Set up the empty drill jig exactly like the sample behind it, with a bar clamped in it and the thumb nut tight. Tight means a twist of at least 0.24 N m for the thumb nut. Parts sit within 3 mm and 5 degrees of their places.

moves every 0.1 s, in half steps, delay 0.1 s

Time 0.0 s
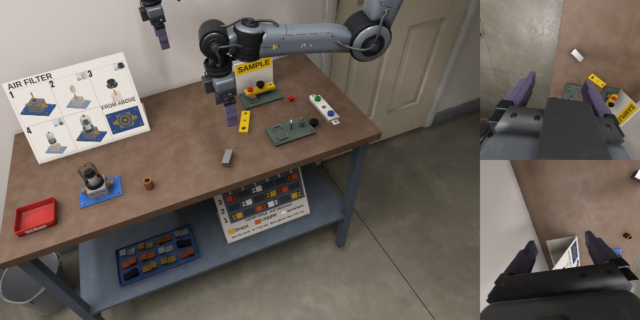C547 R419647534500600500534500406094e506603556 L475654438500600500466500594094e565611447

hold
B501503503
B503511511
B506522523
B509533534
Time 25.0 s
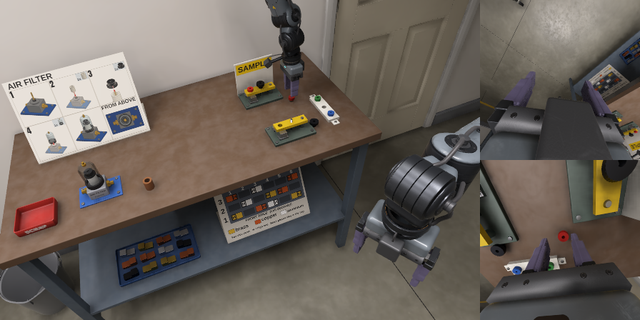C547 R530710533500600499467501594043e500571528 L550654324500600500423500564094e622611377

R502510504
hold
hold
hold
R500514500
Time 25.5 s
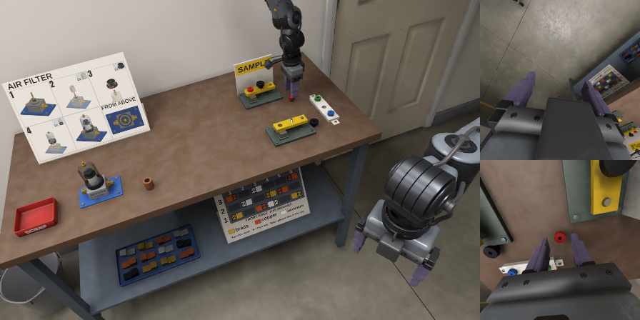C547 R530712533500600499467501594043e501572528 L550654324500600500423500564094e622611377

R500528500
R502532498502500500500
R500526500
R498514500
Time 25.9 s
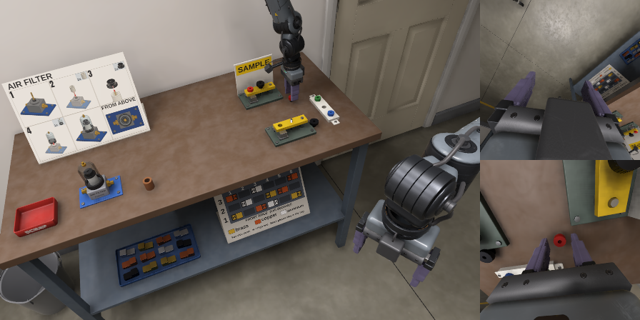C547 R531716533500600500467500594043e503576527 L550654324500600500423500564094e622611377

hold
hold
R500500498500500500460
R500500498500500500460
R500500500500500500460
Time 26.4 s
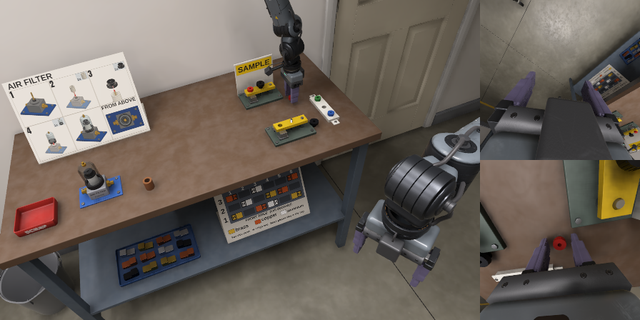C547 R530718533500600500467500594043e504578526 L550654324500600500423500564094e622611377

hold
R500500500500500500468
hold
hold
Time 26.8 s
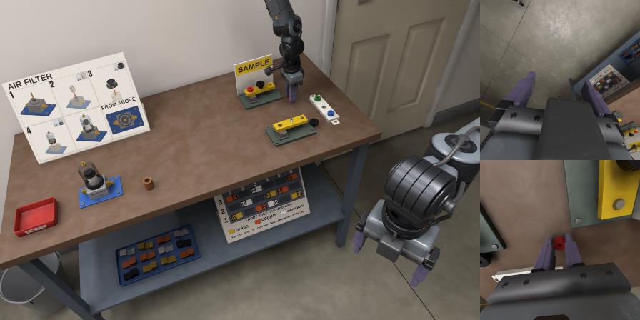C547 R530718533500600500467500594023e504578526 L550654324500600500423500564094e622611377

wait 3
R497482492500498500500
R494464478500496500500
R482458449500488500500
R473460416500482500500
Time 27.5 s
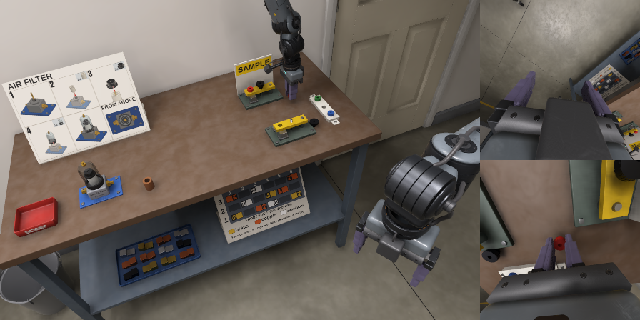C547 R529713530500600501464499593023e501574527 L550654324500600500423500564094e622611377

R465464395500480500500
R463470389500478500500
R464472387500476500500e466486473
R465474389500478500500
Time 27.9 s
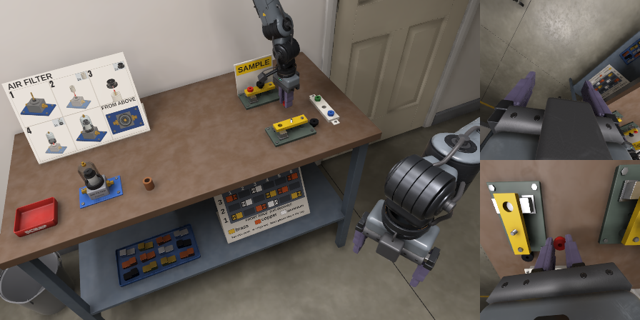C547 R522706506499600501449499586023e493567524 L550654324500600500423500564094e622611377

R466482401500480500500
R473492420500482498500
R484504447500488500500
R492514471
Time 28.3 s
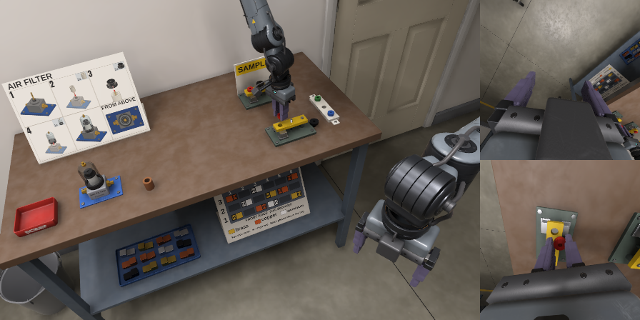C547 R515702486500600500437500578023e488567518 L550654324500600500423500564094e622611377

R499514488
R500508498
hold
hold
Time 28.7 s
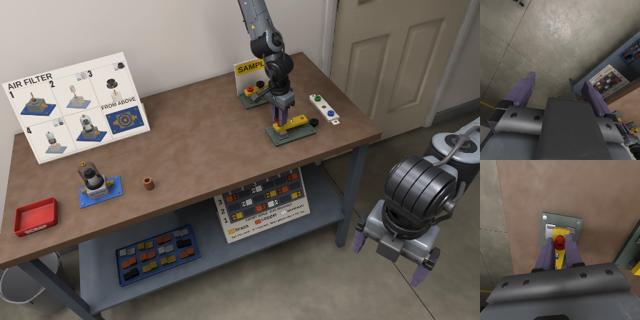C547 R515705484499600501436499577023e488570516 L550654324500600500423500564094e622611377

R500500500
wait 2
R500502500500500498500
R500506500
R500508500
R500508500
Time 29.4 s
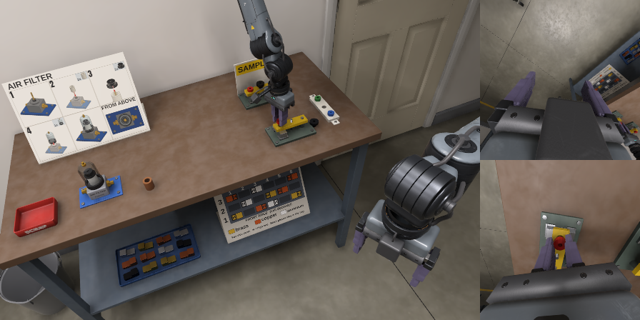C547 R515706484500600500436500577023e488570516 L550654324500600500423500564094e622611377

R500508502
R500508502
R500510500
R500510500
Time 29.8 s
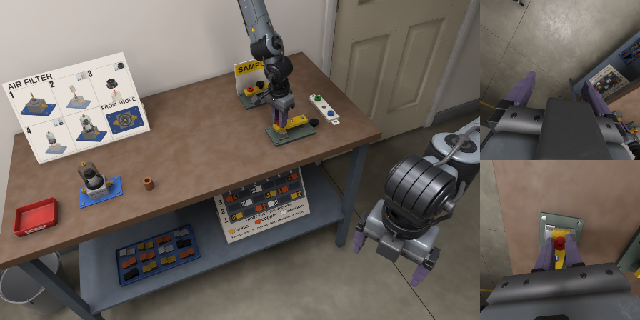C547 R515707484500600500436500577023e489572515 L550654324500600500423500564094e622611377

R500506500
R500502500
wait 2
R500502500500498500510
hold
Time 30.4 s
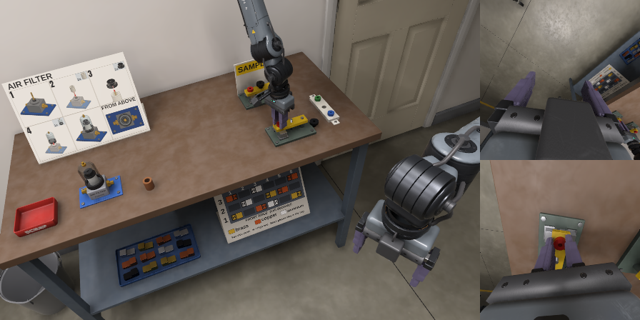C547 R515709484500600500437500577023e489573515 L550654324500600500423500564094e622611377

R500502500500500500500
hold
hold
hold
